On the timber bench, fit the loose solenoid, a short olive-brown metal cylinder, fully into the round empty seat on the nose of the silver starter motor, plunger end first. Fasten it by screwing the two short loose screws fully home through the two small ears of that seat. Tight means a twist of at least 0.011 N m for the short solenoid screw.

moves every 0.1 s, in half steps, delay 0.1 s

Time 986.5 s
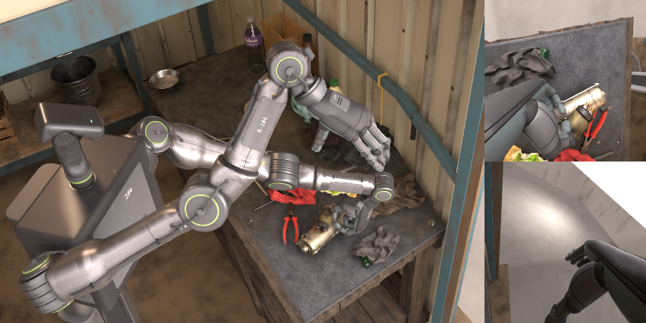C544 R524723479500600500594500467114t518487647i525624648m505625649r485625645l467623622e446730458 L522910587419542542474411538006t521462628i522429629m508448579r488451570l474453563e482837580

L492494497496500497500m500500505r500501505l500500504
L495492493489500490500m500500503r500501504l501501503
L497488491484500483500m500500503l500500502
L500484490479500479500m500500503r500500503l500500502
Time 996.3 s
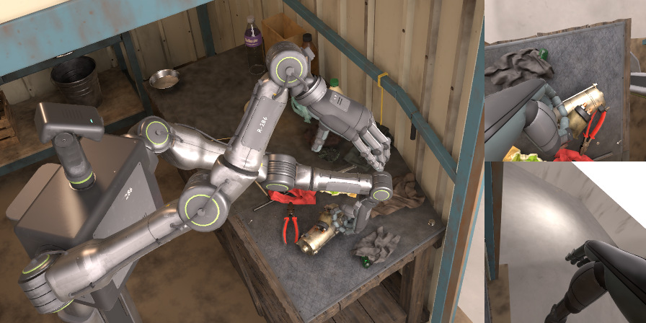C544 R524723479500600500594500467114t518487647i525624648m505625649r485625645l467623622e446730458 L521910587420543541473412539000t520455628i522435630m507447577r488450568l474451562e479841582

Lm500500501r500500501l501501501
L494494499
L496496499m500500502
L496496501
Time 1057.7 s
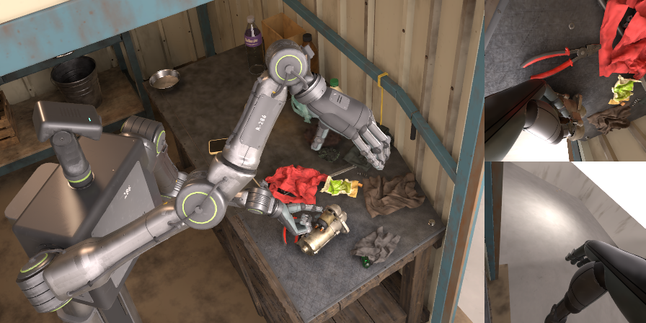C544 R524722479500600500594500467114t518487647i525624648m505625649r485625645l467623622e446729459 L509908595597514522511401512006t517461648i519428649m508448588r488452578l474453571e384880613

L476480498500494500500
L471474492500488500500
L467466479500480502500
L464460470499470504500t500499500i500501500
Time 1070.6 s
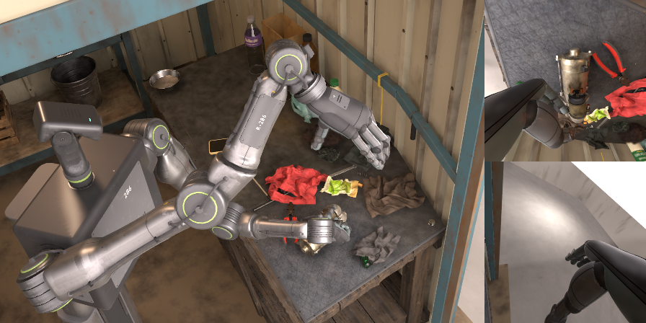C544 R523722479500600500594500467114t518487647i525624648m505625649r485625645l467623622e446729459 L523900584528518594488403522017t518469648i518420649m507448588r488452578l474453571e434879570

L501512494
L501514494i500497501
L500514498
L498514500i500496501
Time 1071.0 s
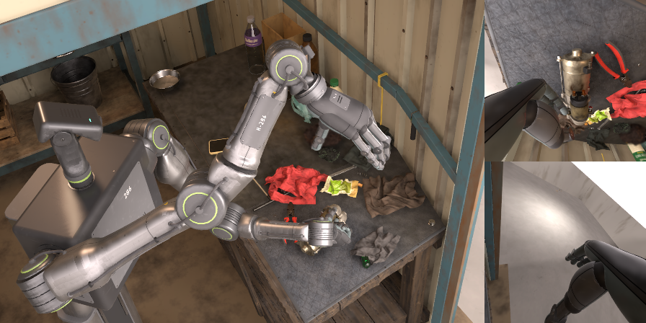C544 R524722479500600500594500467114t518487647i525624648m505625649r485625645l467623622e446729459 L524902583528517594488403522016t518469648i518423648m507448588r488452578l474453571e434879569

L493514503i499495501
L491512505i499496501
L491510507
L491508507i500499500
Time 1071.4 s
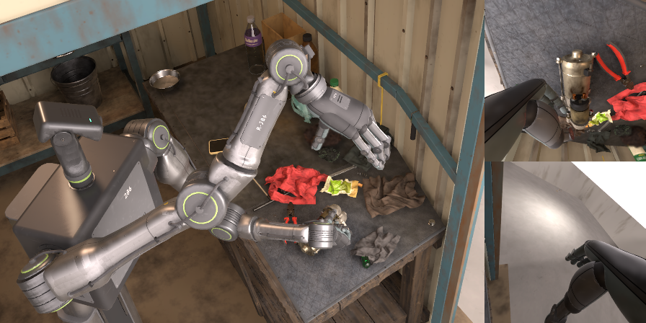C544 R524722479500600500594500467114t518487647i525624648m505625649r485625645l467623622e446729459 L523905584528518594488403522019t518469648i517417650m507448588r488452578l474453571e433879569

L493508505i500501500
L496508499i500502499
L503500492
L510492485
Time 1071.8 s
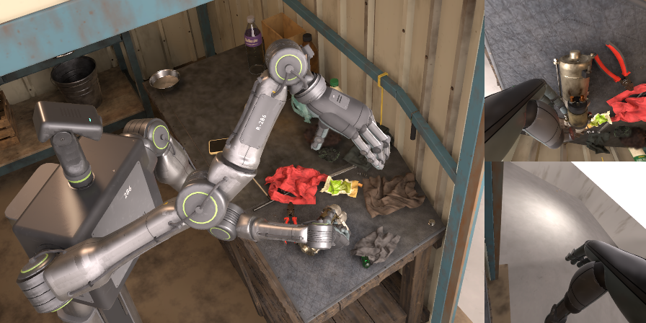C544 R523722479500600500594500467114t518487647i525624648m505625649r485625645l467623622e446729459 L522906584528517594488403521018t518469648i518419649m507448588r488452578l474453571e432879569

L512480486
L510476487
L505478491
hold
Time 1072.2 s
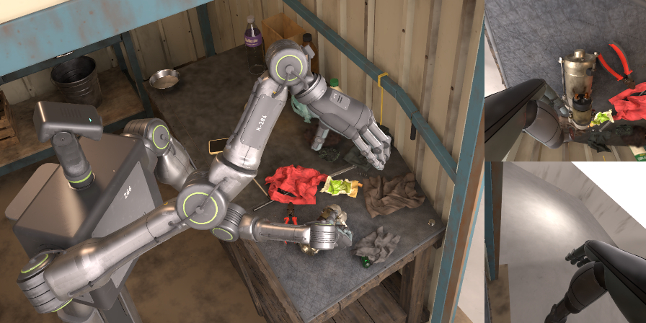C544 R524722479500600500594500467114t518487647i525624648m505625649r485625645l467623622e446729459 L525903582528518594488403522018t518469648i518419649m507448588r488452578l474453571e435878568

hold
hold
hold
L478488485
L460478472
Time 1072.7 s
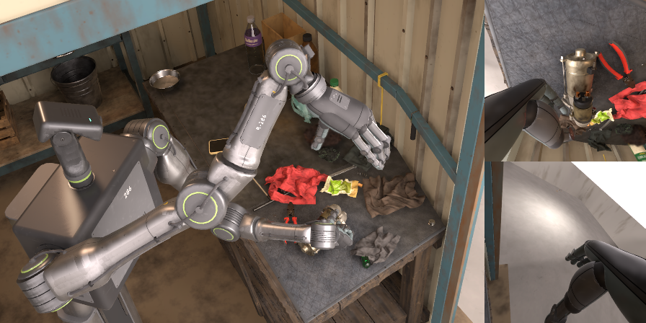C544 R524722479500600500594500467114t518487647i525624648m505625649r485625645l467623622e446729459 L524902582528517594488403522018t518469648i518419649m507448588r488452578l474453571e435878567

L441472465498500502500
L430470469497502506500
L426476483497502510500
L429484499496502514500
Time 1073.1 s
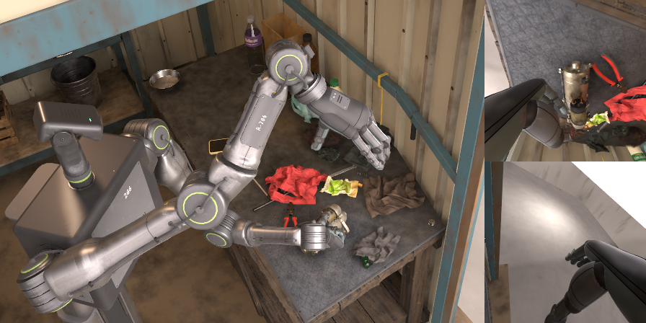C544 R523722479500600500594500467114t518487647i525624648m505625649r485625645l467623622e446729459 L514899576529520594491403524018t518469648i518419649m507448588r488452578l474453571e427881563

L448494520496502512500
L467504531
L487508532
L500506526
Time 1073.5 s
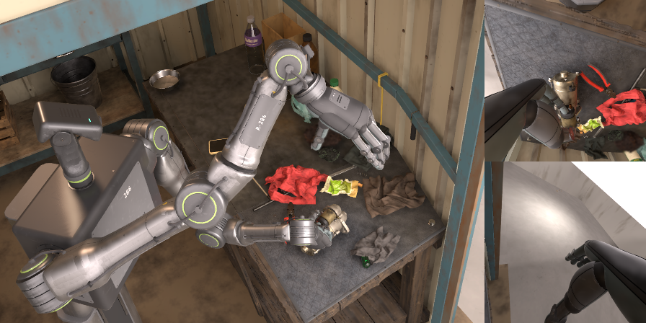C544 R523722479500600500594500467114t518487647i525624648m505625649r485625645l467623622e446729459 L508899580529523593496403526018t518469648i518419649m507448588r488452578l474453571e423883567

L505500517
L507498509
L505498507
L505498507i500499501
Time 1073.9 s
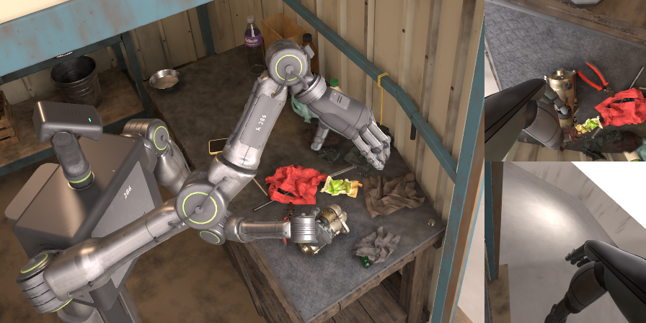C544 R523722478500600500594500467114t518487647i525624648m505625649r485625645l467623622e446729459 L508899582528524593496403526017t518469648i518421649m507448588r488452578l474453571e424883569

L505498507
Li499497501
Li498496501
Li498495501
hold
Li498494501
Li498493501
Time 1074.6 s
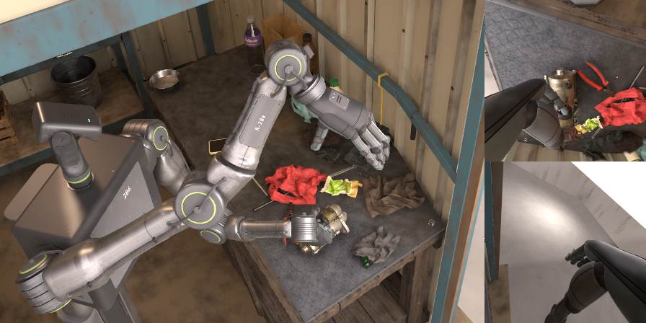C544 R523722479500600500594500467114t518487647i525624648m505625649r485625645l467623622e445729459 L509899583528524593496403526016t518469648i518422649m507448588r488452578l474453571e424883570

hold
L500496498i498492501
L494494487503500496500i498492502
L496488475503498492500i498492502
L505484466506496487500i499498500
L525484467506496485500i500503499
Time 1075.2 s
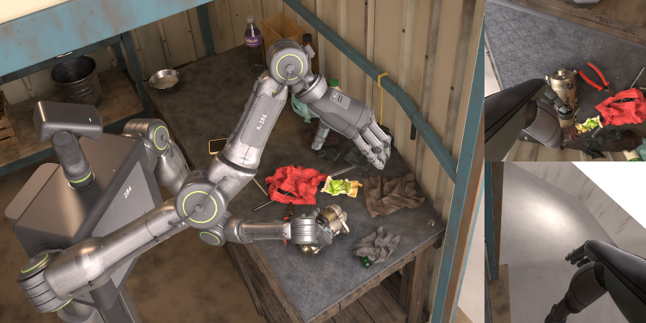C544 R524722479500600500594500467114t518487647i525624648m505625649r485625645l467623622e446729459 L509898580528522593493403525020t518469648i517415650m507448588r488452578l474453571e423883566

L544494476506496489500i501504499
L557502497503498492500i501503499
L559508513
L552508528i500501500
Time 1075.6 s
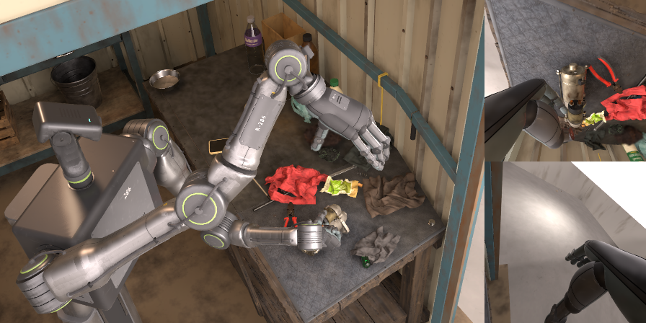C544 R523722478500600500594500467114t518487647i525624648m505625649r485625645l467623622e446729459 L517898578527517595487403521018t518469648i518419649m507448588r488452578l474453571e430880564

L542506533
L526504530
L509506524
L498508512
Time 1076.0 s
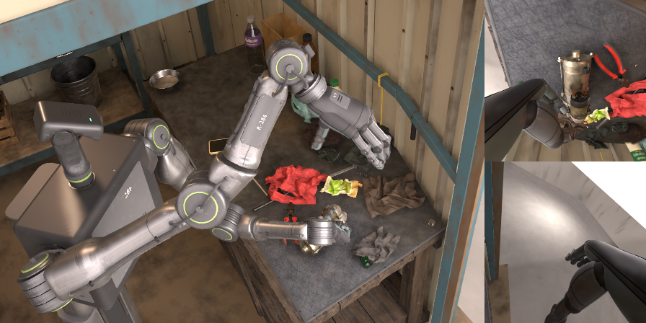C544 R524722479500600500594500467114t518487647i525624648m505625649r485625645l467623622e446729459 L523899583527518595487403522018t518469648i518419649m507448588r488452578l474453571e434879569

L497512504
L498512498
L501514496
L501514496
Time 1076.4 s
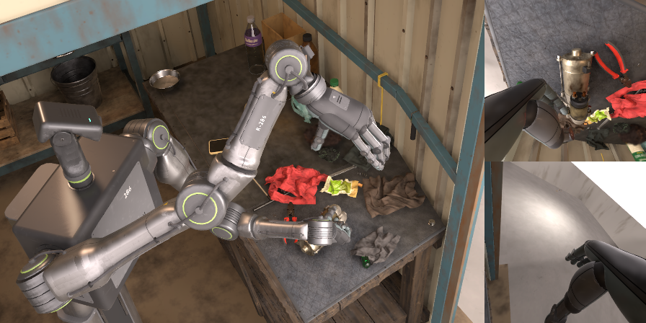C544 R523722478500600500594500467114t518487647i525624648m505625649r485625645l467623622e446729459 L523901583528518594487403522016t518469648i518423649m507448588r488452578l474453571e434879569

L498514498i499496501
L494514501i499494501
L493512505
L491510507
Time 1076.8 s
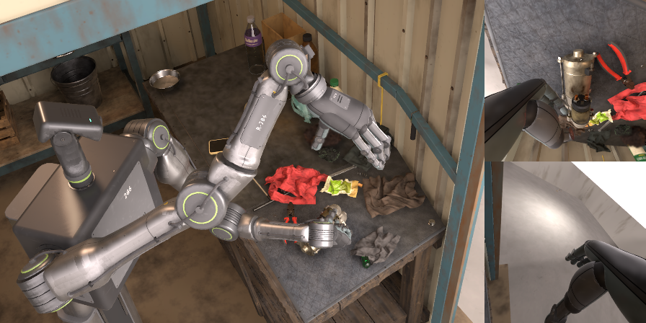C544 R524722479500600500594500467114t518487647i525624648m505625649r485625645l467623622e446729459 L523904583528518594487403522018t518469648i517418649m507448588r488452578l474453571e433879569

L491506507i500499500
L491506505
L494508501i500501500
L501504494i500502500
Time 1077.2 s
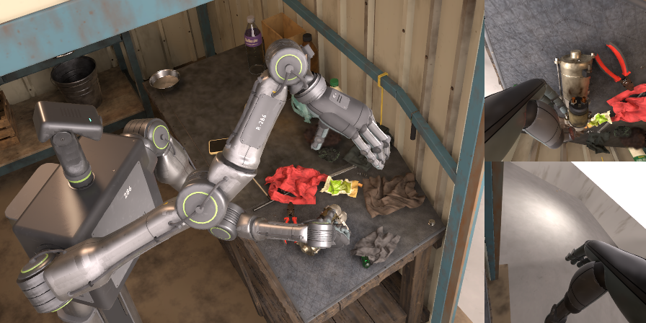C544 R523722479500600500594500467114t518487647i525624648m505625649r485625645l467623622e446729459 L522906585528518594487403522019t518469648i518417649m507448588r488452578l474453571e432879570

L508494487
L513480484
L508470487
L501466496
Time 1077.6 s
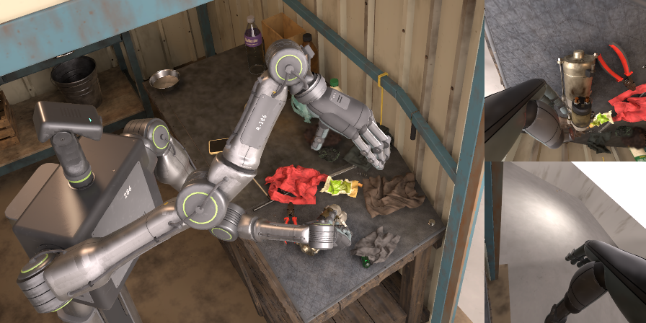C544 R524722479500600500594500467114t518487647i525624648m505625649r485625645l467623622e446729459 L524904583528518594487403522018t518469648i518419650m507448588r488452578l474453571e434879568

L491464505
L486474510
L486488510
L491500507
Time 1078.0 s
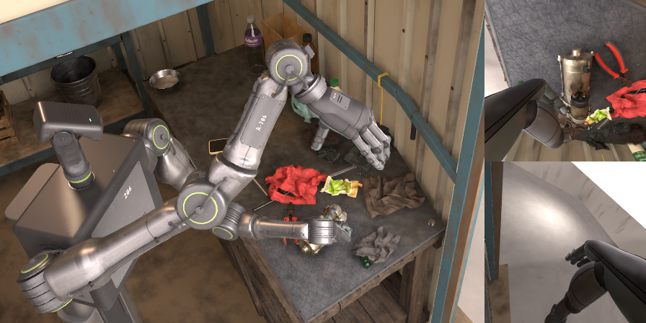C544 R523722479500600500594500467114t518487647i525624648m505625649r485625645l467623622e446729459 L523900584528518594487403522018t518469648i518419650m507448588r488452578l474453571e434879570

L498508500
L500512498
L503514496i500499500
L500514498
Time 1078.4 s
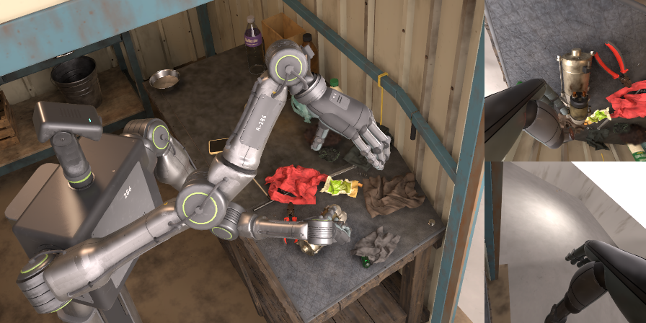C544 R524722478500600500594500467114t518487647i525624648m505625649r485625645l467623622e446729459 L523901583528518594487403522016t518469648i518422649m507448588r488452578l474453571e434879569

L498514500i500496500
L496512501i500495501
L493512503
L491510505i500497501
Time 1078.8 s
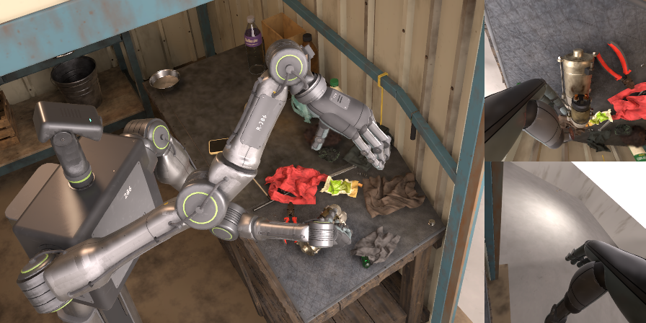C544 R524722479500600500594500467114t518487647i525624648m505625649r485625645l467623622e446729459 L524904583528518594487403522018t518469648i518418649m507448588r488452578l474453571e434879569

L489508506
L491508507
L493510503i500501500
L501504496i500502499
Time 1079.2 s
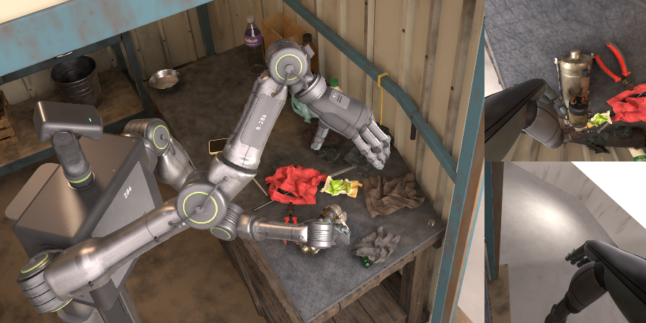C544 R523722479500600500594500467114t518487647i525624648m505625649r485625645l467623622e446729459 L522906585528518594487403522019t518469648i518417650m507448588r488452578l474453571e432879570

L508494487
L513480484
L510470487
L501464494
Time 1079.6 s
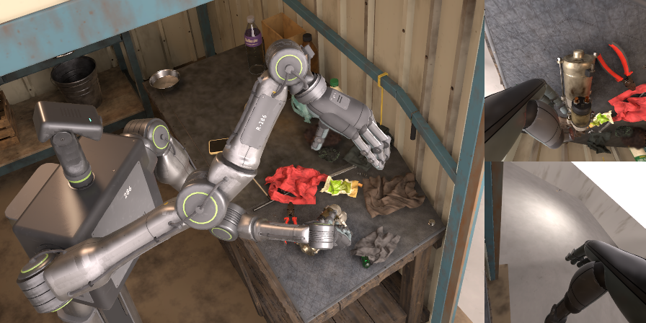C544 R524722479500600500594500467114t518487647i525624648m505625649r485625645l467623622e446729459 L524904583528518594487403522018t518469648i518419649m507448588r488452578l474453571e434879569

L493464505
L486474510
L486490512
L491500505
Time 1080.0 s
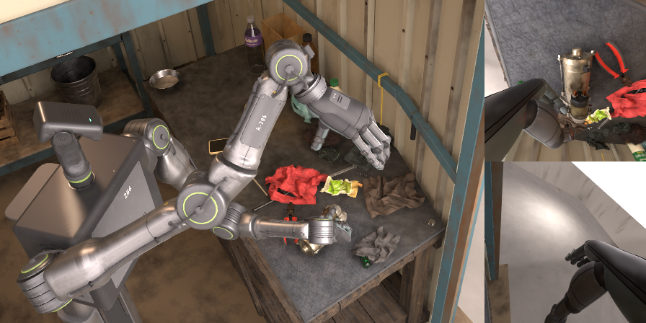C544 R523722479500600500594500467114t518487647i525624648m505625649r485625645l467623622e446729459 L523900584528518594487403522018t518469648i518419649m507448588r488452578l474453571e434879570

L498508500
L501512496i500500501
L501512496
L501514496i499497501
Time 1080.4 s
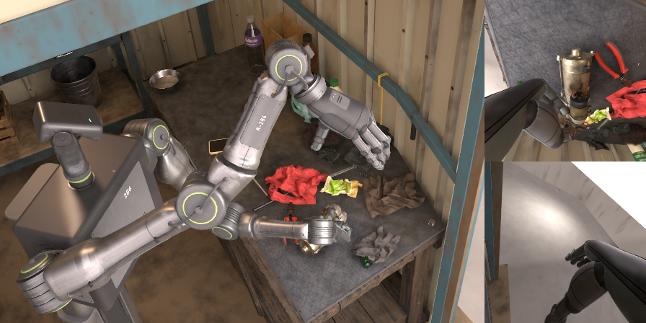C544 R524722478500600500594500467114t518487647i525624648m505625649r485625645l467623622e446729459 L523901584528518594487403522016t518469648i518423649m507448588r488452578l474453571e434879570

L498514500i499495501
L496514501i499493501
L493514505i499493501
L491510507i500495501
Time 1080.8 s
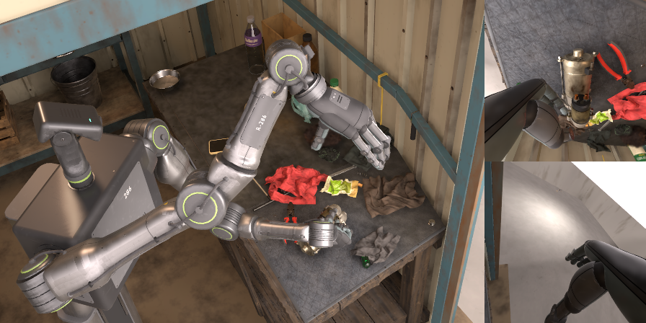C544 R524722479500600500594500467114t518487647i525624648m505625649r485625645l467623622e446729459 L524904584528518594487403522018t518469648i517418649m507448588r488452578l474453571e434879569

L491508507
L491506505i500501500
L494508501i500503499
L501506494i500503499
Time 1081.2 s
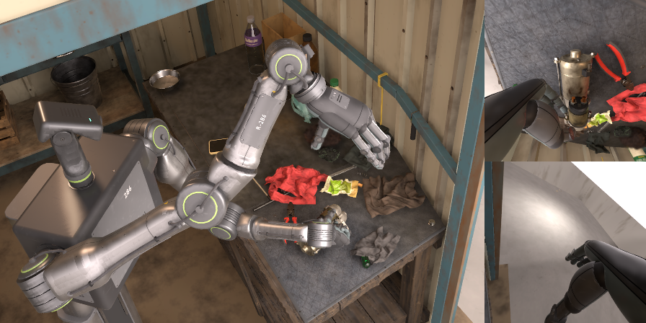C544 R523722479500600500594500467114t518487647i525624648m505625649r485625645l467623622e446729459 L522906585528518594487403522019t518469648i518417650m507448588r488452578l474453571e432879570

L508498487
L513486484i500501500
L510476485
L505476491
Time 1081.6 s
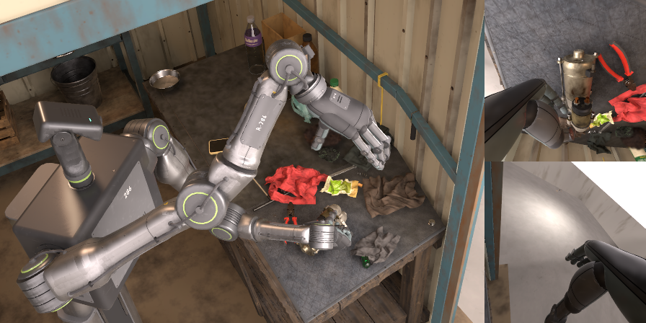C544 R524722479500600500594500467114t518487647i525624648m505625649r485625645l467623622e446729459 L524905583528518594487403522018t518469648i518419649m507448588r488452578l474453571e434879569

L503482494
hold
hold
hold
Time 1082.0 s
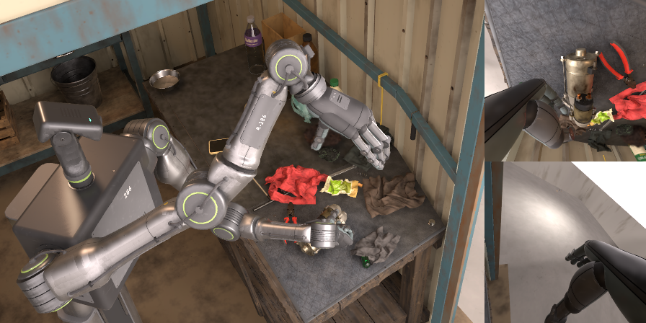C544 R523722479500600500594500467114t518487647i525624648m505625649r485625645l467623622e446729459 L525903582528518594487403522018t518469648i518419649m507448588r488452578l474453571e435878568

L497488495
L497478495
L492470501
L486468510
L481480517
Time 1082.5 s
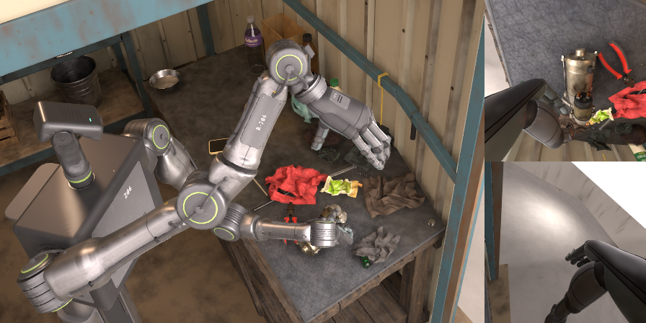C544 R524722479500600500594500467114t518487647i525624648m505625649r485625645l467623622e446729459 L525900582528518594487403522018t518469648i518419649m507448588r488452578l474453571e435878569

L479492517
L486508510
L496516501
L503518492
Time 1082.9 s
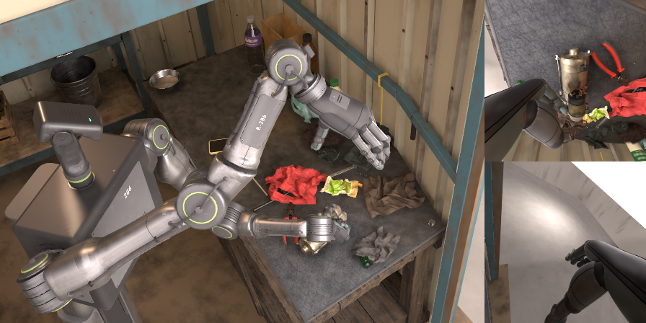C544 R523722479500600500594500467114t518487647i525624648m505625649r485625645l467623622e446729459 L522899585528518594487403522018t518469648i518419649m507448588r488452578l474453571e433879571

L508516487
L506516489i499495501
L503518494i499493501
L495518503
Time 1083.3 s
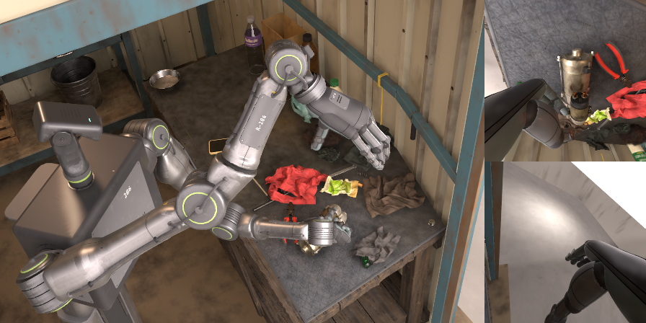C544 R524722478500600500594500467114t518487647i525624648m505625649r485625645l467623622e446729459 L524902583528518594487403522016t518469648i518422649m507448588r488452578l474453571e434879569

L491518509i499495501
L486516510
L486514510
L494510501i500502499
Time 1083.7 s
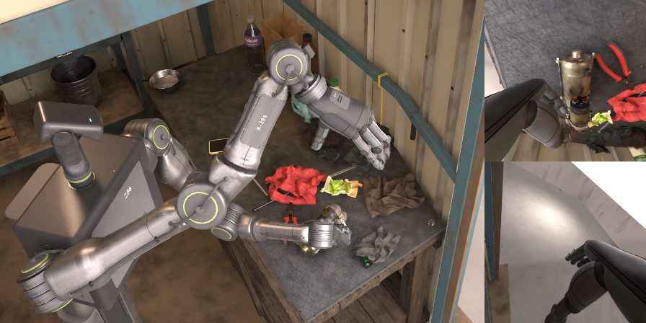C544 R523722479500600500594500467114t518487647i525624648m505625649r485625645l467623622e446729459 L523905585528518594487403522019t518469648i517416650m507448588r488452578l474453571e432879570

L503506492i500503499
L513492484
L515478480i500501500
L513464484
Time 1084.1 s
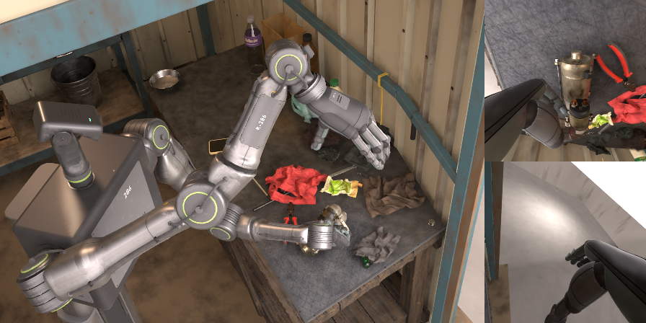C544 R524722479500600500594500467114t518487647i525624648m505625649r485625645l467623622e446729459 L523906584528518594487403522018t518469648i518419649m507448588r488452578l474453571e434879569

L508456489
L496456501
L486462510
L481478517
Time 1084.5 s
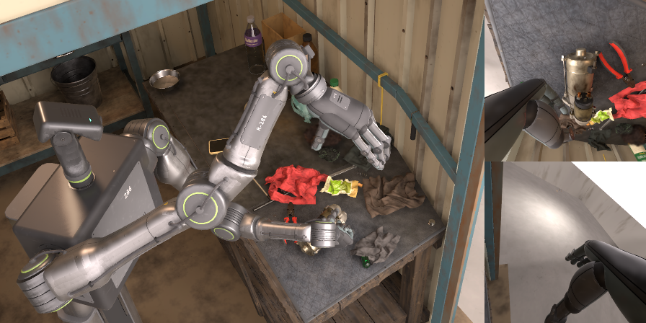C544 R524722479500600500594500467114t518487647i525624648m505625649r485625645l467623622e446729459 L525900582528518594487403522018t518469648i518419649m507448588r488452578l474453571e435878569

L481492517
L486508510
L496516501
L503518492
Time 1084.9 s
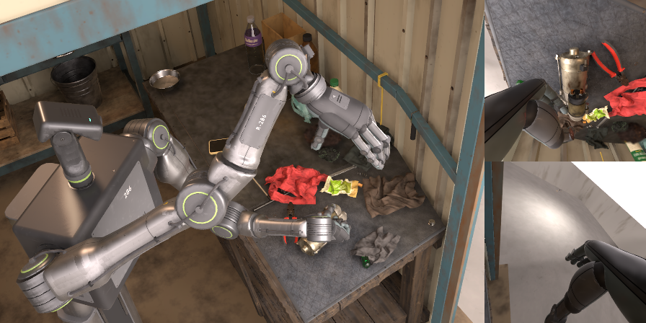C544 R523722479500600500594500467114t518487647i525624648m505625649r485625645l467623622e446729459 L522899585528518594487403522018t518469648i518419649m507448588r488452578l474453571e433879571

L508516489
L506516489i499495501
L501518494i499494501
L496518501i499494501
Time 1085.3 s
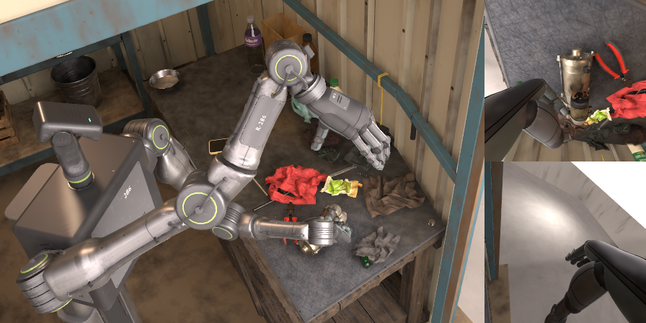C544 R524722478500600500594500467114t518487647i525624648m505625649r485625645l467623622e446729459 L524902583528518594487403522016t518469648i518422649m507448588r488452578l474453571e434879569

L491518509i499495501
L486516510
L486514510i500499500
L494510501i500502500
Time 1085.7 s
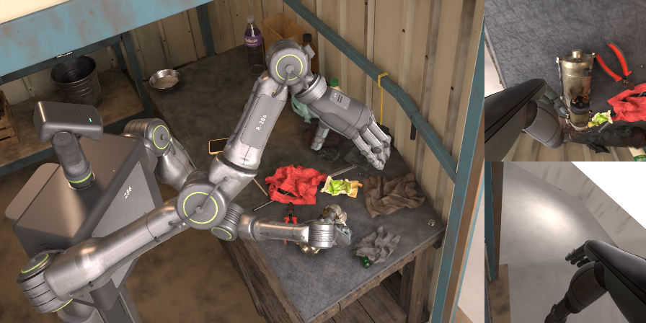C544 R523722479500600500594500467114t518487647i525624648m505625649r485625645l467623622e446729459 L523905585528518594487403522019t518469648i517417650m507448588r488452578l474453571e432879570

L503506492
L513492484
L517478480
L513464484
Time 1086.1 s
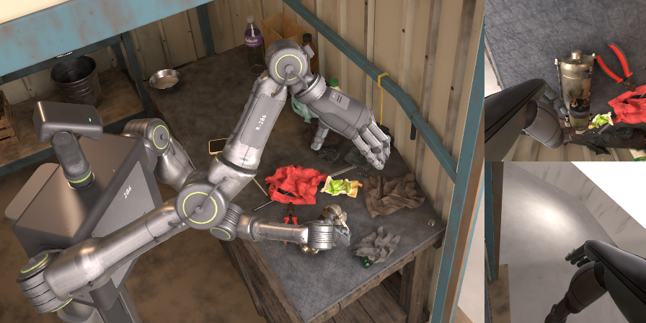C544 R524722479500600500594500467114t518487647i525624648m505625649r485625645l467623622e446729459 L524906584528518594487403522018t518469648i518418650m507448588r488452578l474453571e434879569

L506456489
L496456501i500501499
L486462512
L481478517
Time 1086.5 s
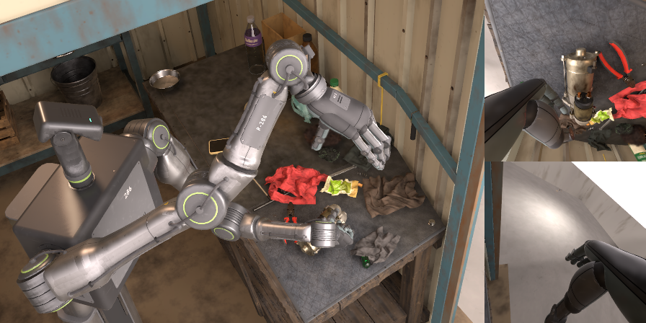C544 R524722479500600500594500467114t518487647i525624648m505625649r485625645l467623622e446729459 L525900582528518594487403522018t518469648i518419649m507448588r488452578l474453571e435878569

L479492517
L488508510
L496516501
L505518493
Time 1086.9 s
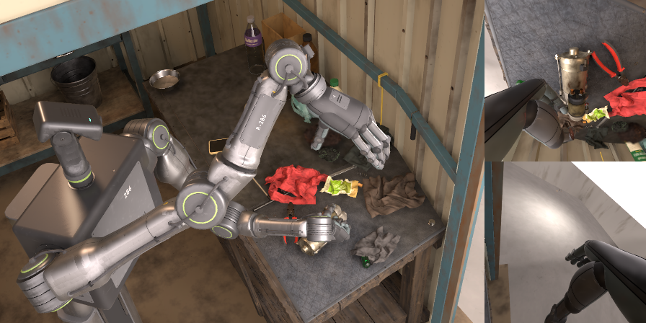C544 R523722479500600500594500467114t518487647i525624648m505625649r485625645l467623622e446729459 L522899585528518594487403522018t518469648i518419649m507448588r488452578l474453571e434879571

L508516487
L506516489i499495501
L501518494i499495502
L496518501i499495502
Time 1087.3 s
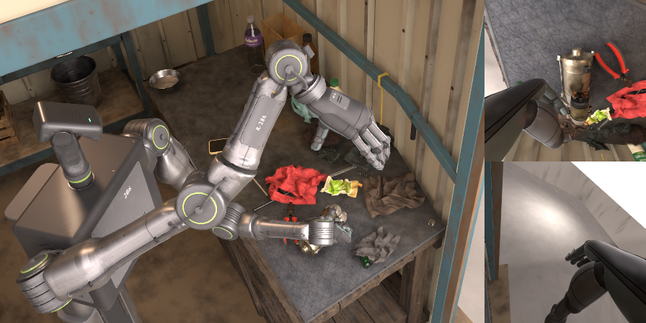C544 R524722478500600500594500467114t518487647i525624648m505625649r485625645l467623622e446729459 L524902583528518594487403522017t518469648i518422648m507448588r488452578l474453571e434879569

L491518509i500496501
L486516510
L486514510i500501499
L494510501i500502499
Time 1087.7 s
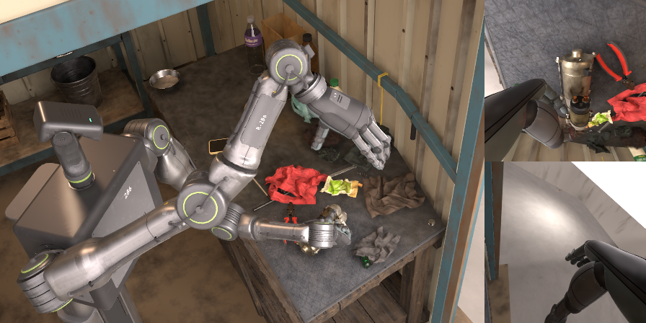C544 R523722479500600500594500467114t518487647i525624648m505625649r485625645l467623622e446729459 L523906585528518594487403522019t518469648i518417650m507448588r488452578l474453571e432879570

L503504492
L513492484
L517478480
L513464484
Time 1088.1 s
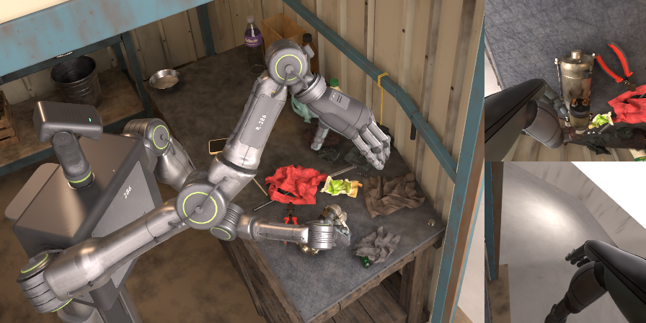C544 R524722479500600500594500467114t518487647i525624648m505625649r485625645l467623622e446729459 L524906584528518594487403522018t518469648i518419649m507448588r488452578l474453571e434879569

L505456491
L496456501
L486462512
L481476517
